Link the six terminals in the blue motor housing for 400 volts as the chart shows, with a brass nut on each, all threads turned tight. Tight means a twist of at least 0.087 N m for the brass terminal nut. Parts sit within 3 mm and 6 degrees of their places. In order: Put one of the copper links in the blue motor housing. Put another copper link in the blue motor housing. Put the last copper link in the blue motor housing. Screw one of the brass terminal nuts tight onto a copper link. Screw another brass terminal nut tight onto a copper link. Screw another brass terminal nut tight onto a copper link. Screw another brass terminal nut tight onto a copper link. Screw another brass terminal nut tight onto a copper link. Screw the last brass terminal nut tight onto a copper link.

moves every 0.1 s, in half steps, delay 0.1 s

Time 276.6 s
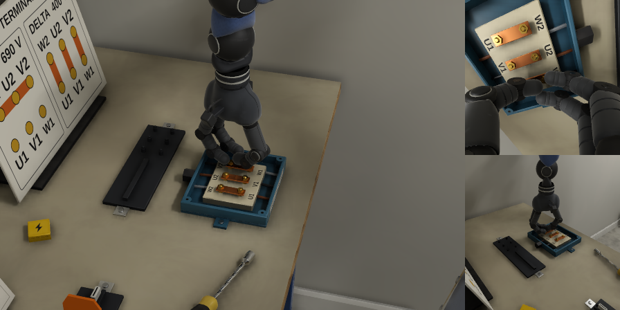C537 R505725534503600503424500565000t500489659i515512661m485501656e596602569

hold
hold
R497496497t500511493i500487492m500497498
R496494499501494501500t500504498i500495498m500499500
R494492500501464501500t500499500i500501500m500501500e501490499
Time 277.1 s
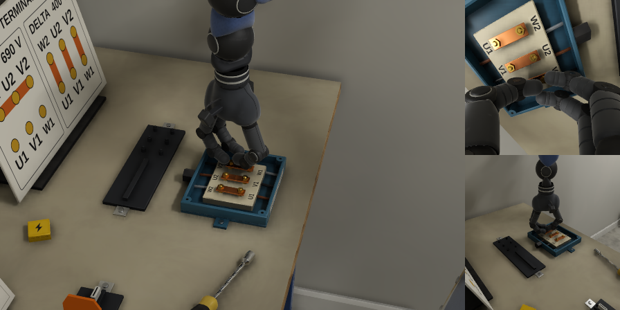C537 R505725534504600503426501568000t500489659i515512661m485501656e596601569

R493492499501430501500t500498500i500502500m500502500e503480497
R493492499500408500500t500497500i500504500m500504500e503482497
R493494499500402500500t500496499i500505499m500505500e503486497
R494496497500400500500i500502499m500505500
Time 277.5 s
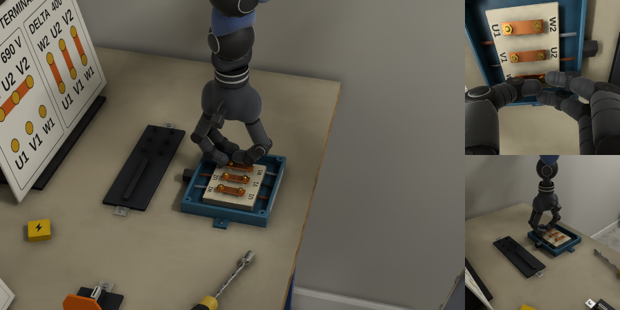C537 R503724535501600504405500532000t500487660i515513662m485503656e595598568

R494496497500398500500i500500499m500507502e507486498
R496496496500400500500t500500499m500506503
R496498496500400500500t500501500i500498500m500505503e506486497
R496498493500402500500m500503502
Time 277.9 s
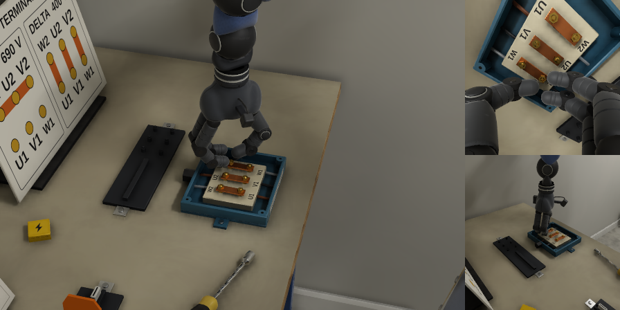C537 R502724535498600504408500461007t500484659i515516661m485510658e596595567

R496496493500400500500i500499499m500502501e503486497
R498498493499402499500e503486497
R498498493499402499500
R498498493500400500500e503488497
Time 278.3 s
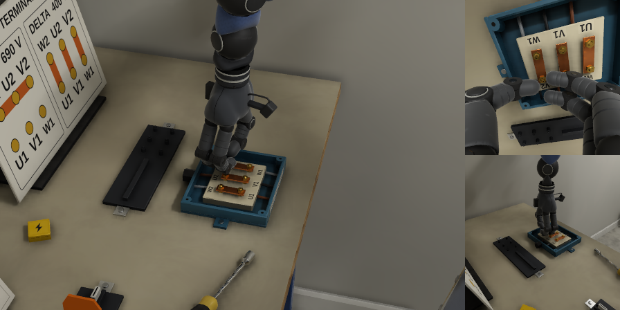C537 R501724534496600502456500410007t500485659i515514660m485513660e596591566

R500496492499402501500m500501500
R501496490499400501500e498482493
R503498491500400500500e494482492
R501496493500400500500e493480490
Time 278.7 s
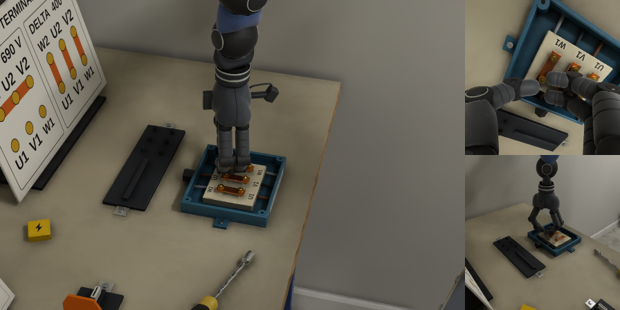C537 R501724532496600499526500403007t500485659i515514660m485514660e596588565

R504496493500400500500
R505496494500402500500e490482490
R505496494500400500500e488478489
R505496494500400500500e485478486
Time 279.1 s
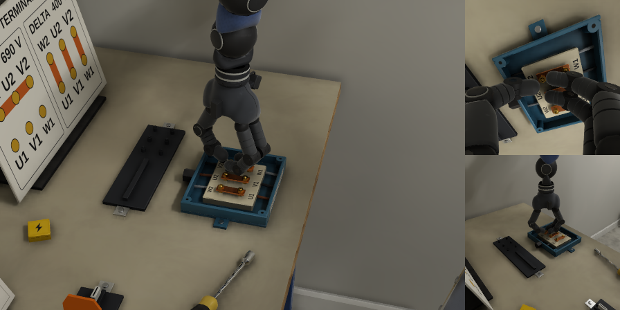C537 R502724531498600497583500444007t500485659i515514660m485514660e594583562

R507498496500402500500e485478486
R507498498500402500500e484476485
R506496500499398499500
R506498500499398499500e481474482
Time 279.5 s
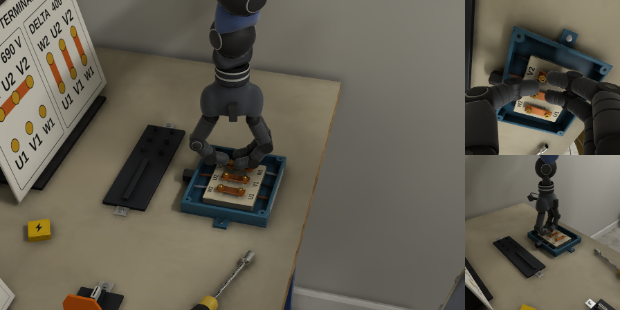C537 R503724531500600496599500513007t500485659i515514660m485514660e591577559

R504496501500396500500
R506496503500396500500e479472478
R506498503500396500500
R504500504500396500500e477474478
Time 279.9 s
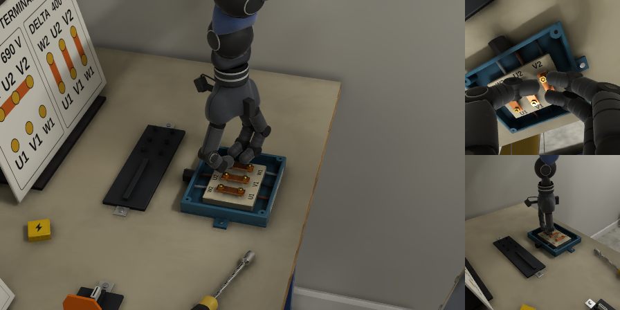C537 R504724532503600497564500577007t500485659i515514660m485514660e586571554

R501502501500410500500e489500498
R500502503500424500500e512536525
R501502501500452500500e518546531
hold
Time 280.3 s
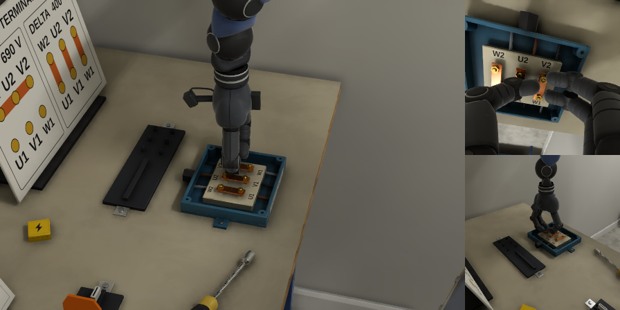C537 R505725533504600500503500600007t500485659i515514660m485514660e585570553

R498496496500496500500
hold
Rt500502499i500499500m500499500
R501498499500502500500t500505499i500495500m500495500e503514508
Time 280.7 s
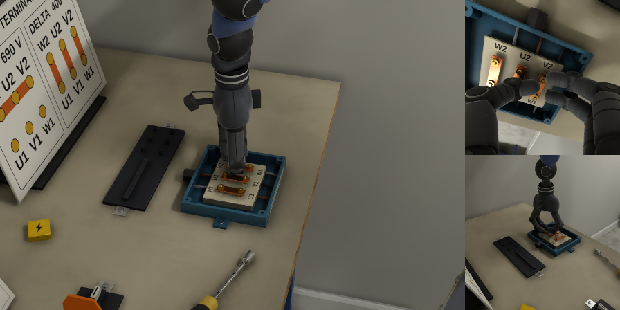C537 R505725533504600500494500600007t500485659i515514660m485514660e586573555

R501498499500504500500t500505500e509522514
R500498497500506500500t500504500i500495500m500495500e509528517
R498498496500510500500t500500499i500499499m500500499e509530517
R498498496500526500500t500506495i500494496m500496497e518554531
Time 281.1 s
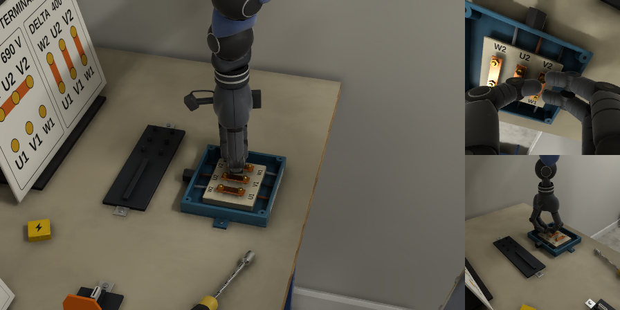C537 R505725533504600500496500600001t500487660i515512661m485510660e588576557

R498498493500548500500t500512491i500490493m500493495e531586546
R500498494500572500500t500514490i500487492m500490494e530584542
R498498493501588499500i500486492m500493496
R498498493501596499500t500515490i500485492m500495498
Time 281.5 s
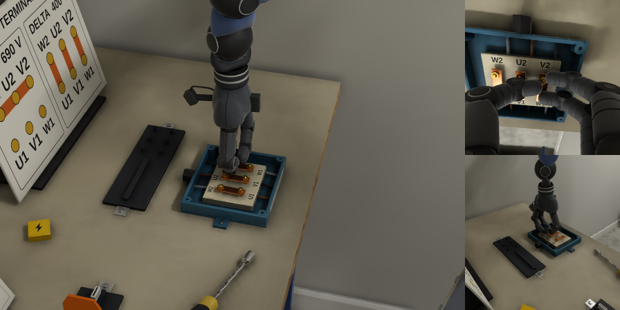C537 R504725532504600498528501596000t500488658i515513660m485503656e593589564

R496496493503600500500i500484492
R497498494501600501500
R497498494500600500500t500515490i500483491m500496498e516528512
R497498494500598500500
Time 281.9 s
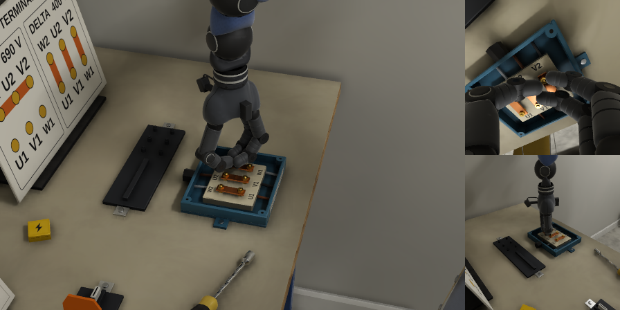C537 R504725531502600497584500554000t500489659i515513661m485502655e596596567

R496498496500598500500
R496498496500594500500e509516505
R497498497500594500500e507500501
R497498497500596500500
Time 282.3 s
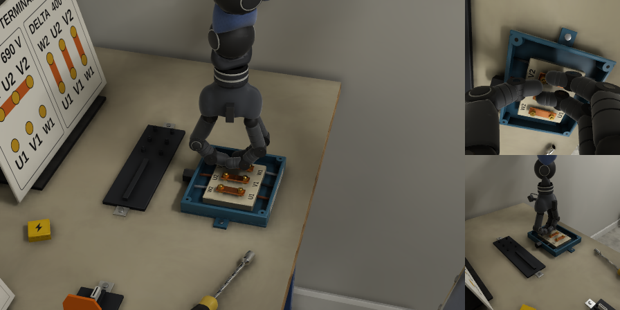C537 R502725531499600496599500488000t500489659i515513661m485501656e598600569

R497498497500598500500
R497498497501600499500e504522507
R497498497501598499500
R497498497501598501500e506518505
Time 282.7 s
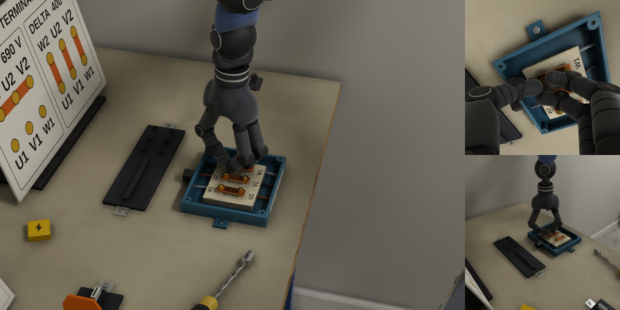C537 R501725532497600497568500426000t500489659i515513661m485501656e599602570

R499498499501600501500
R499498499500600500500
R499498499500598500500e497518503
R499498499500600500500
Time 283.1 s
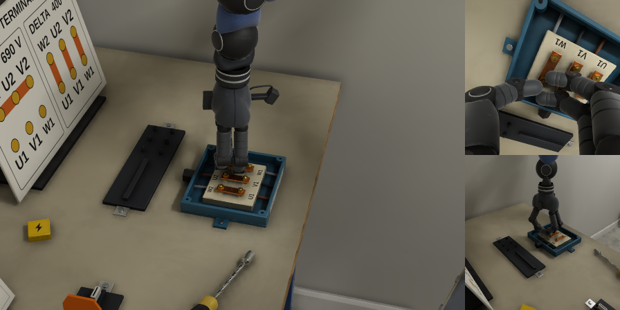C537 R501725534496600500503500400000t500488659i515513661m485501656e600606571

R500498500500598500500e496514502
R501498499501600499500
R501498499503600500500
R501498499501600501500e496514502
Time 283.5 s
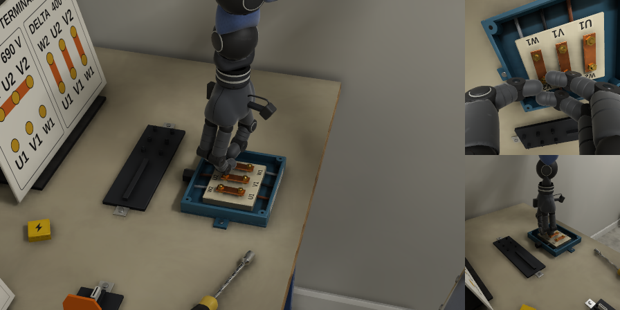C537 R502725535497600502436500423000t500488659i515513661m485501656e600608571

R501498499501600501500
R503498497500600500500
R501498496500598500500e493500499
R501498496500598500500e486478492
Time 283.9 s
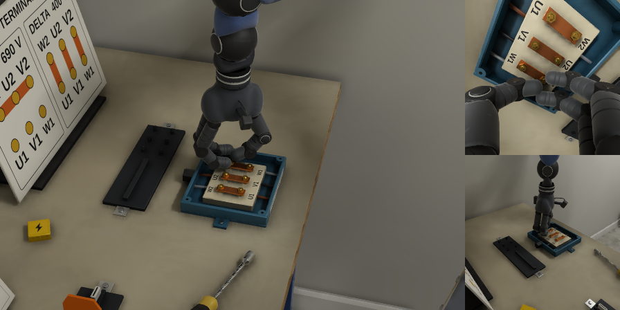C537 R503725535499600504401500484000t500489659i515513661m485501656e599611571

R501498496501594499500e487480493
R501498496501586499500e488470492
R501498496500570500500e487460488
R500498497501544501500
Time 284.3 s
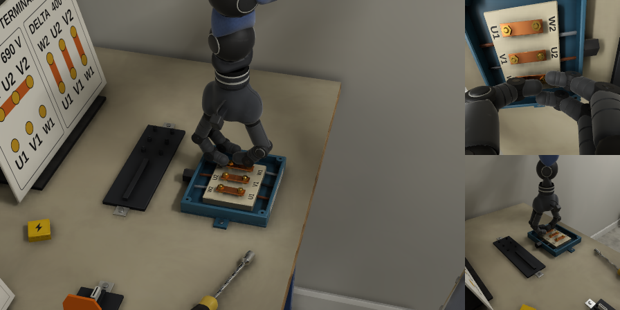C537 R504725535502600504413500549000t500488659i515513661m485501656e597606570

R499498499501518501500
R499498499500504500500
hold
Rt500513491i500485491m500496498
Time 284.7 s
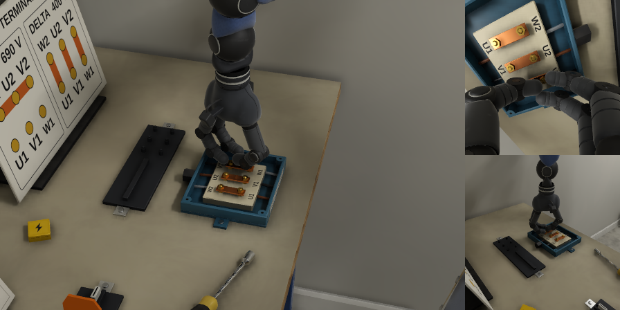C537 R504725534502600503425500566000t500489659i515513661m485501656e596603569

Rt500506497i500493497m500498499
R497496497500496500500t500499500i500501500m500501500
R496494499500468500500t500498500i500502500m500502500e496490496
R494492500500432500500t500497500i500504500m500504500
R494490500500410500500t500496500i500505500m500504500e500480494
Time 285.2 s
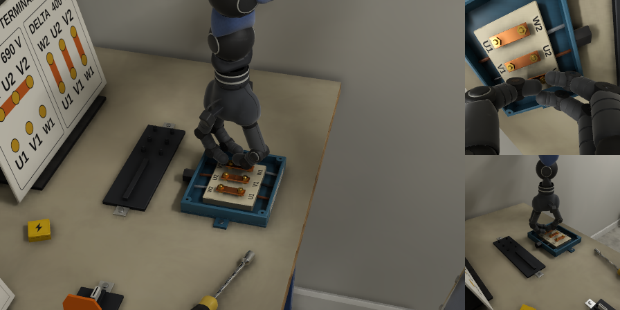C537 R504725535502600503420500560000t500487659i515513661m485502656e596602569

R496494499500402500500i500501500m500506501e501482496
R494496497500400500500t500499499i500499499m500507502
R494498497500402500500i500498499m500507503e504490498
R494498497500400500500i500498499m500505503
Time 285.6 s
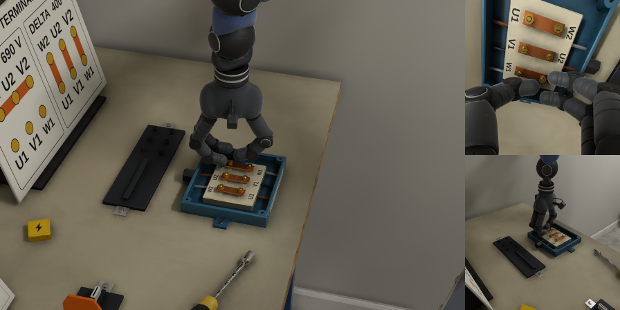C537 R503724535500600504400500496006t500484659i515516661m485508657e596598568

R494496495500400500500m500503502e507484498
R496496493500400500500m500502501e507484498
R497496492500400500500e503488497
R497496492500402500500e504490498
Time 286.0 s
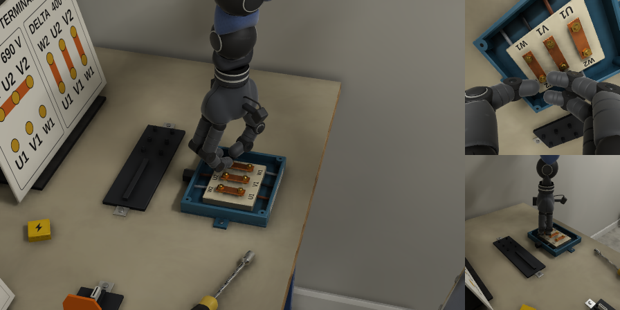C537 R502724535497600503428500431007t500484658i515515660m485513659e596594567

R498498493500402500500e503488497
R498498493499400501500
R500498492500400500500e501486496
R501496493500400500500
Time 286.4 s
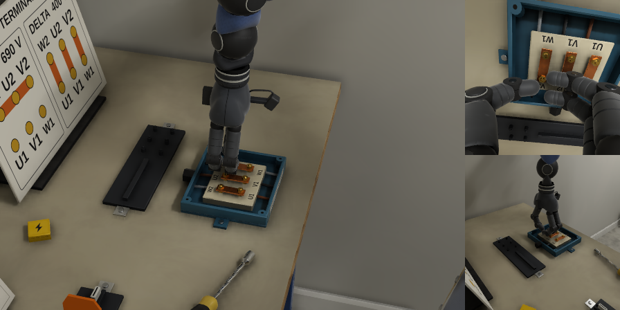C537 R501724533496600501491500400007t500484658i515514660m485514660e597591566

R503496491500400500500e494482492
R504498493500400500500e494482492
R504496493500400500500e490482490
R504496493499402499500e490482490
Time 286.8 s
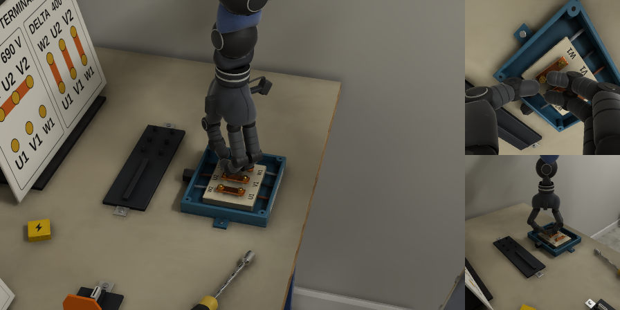C537 R501724532496600498559500420007t500484658i515514660m485514660e596587564

R505498494500402500500e488480489
R507498496500402500500e488478489
R506496497499400501500e485478486
R507496498500400500500
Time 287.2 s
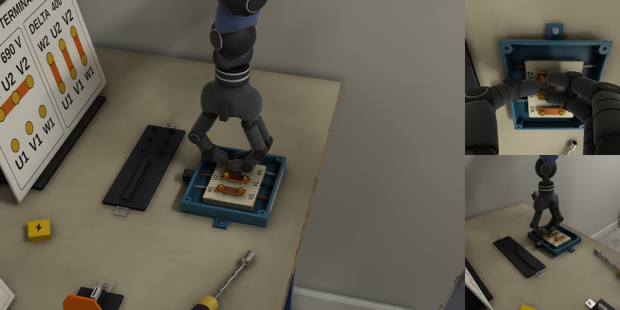C537 R502724531499600496598500478007t500484658i515514660m485514660e593581561

R507496498500400500500
R506496500500398500500e480474481
R506498500499398499500
R504498501500396500500
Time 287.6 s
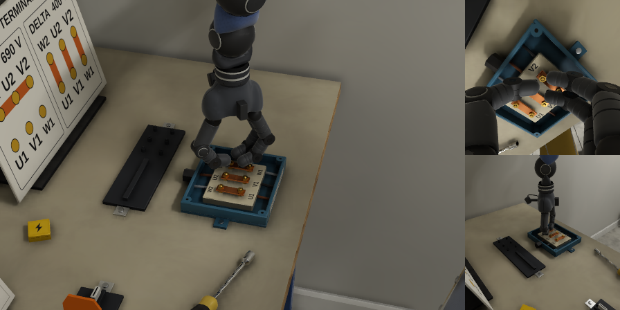C537 R504724532502600496588500548007t500484658i515514660m485514660e590576558

R506500503500396500500e475476480
R503502503500406500500e489494495
R500502503500420500500e506534520
R501504501500446500500e516548529
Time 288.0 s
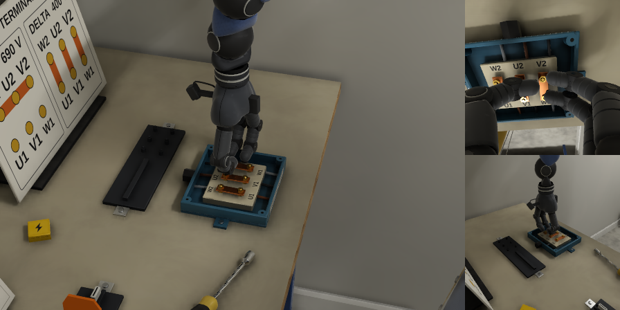C537 R505724532504600499534500594007t500484658i515514660m485514660e586571554

R503500500500476500500
hold
hold
hold
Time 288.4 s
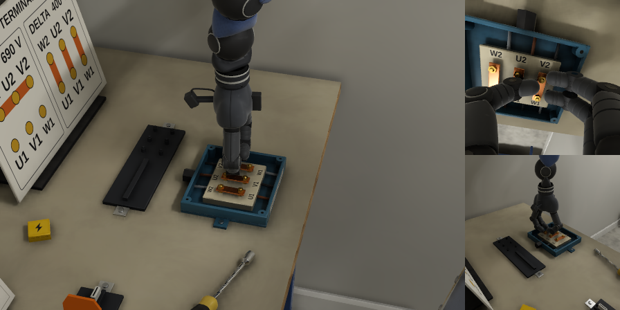C537 R505725533504600500509500600007t500484658i515514660m485514660e588576557

hold
hold
R500500500
hold
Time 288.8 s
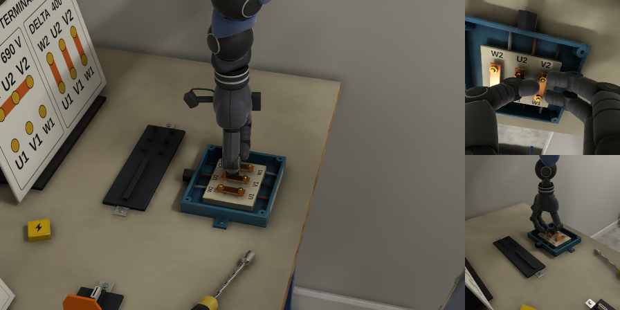C537 R505725533504600500510500600007t500484658i515514660m485514660e588576557

R500498497
hold
hold
R500496497500502500500t500505500i500495499m500496500e505516510
R500498497500504500500e508524515
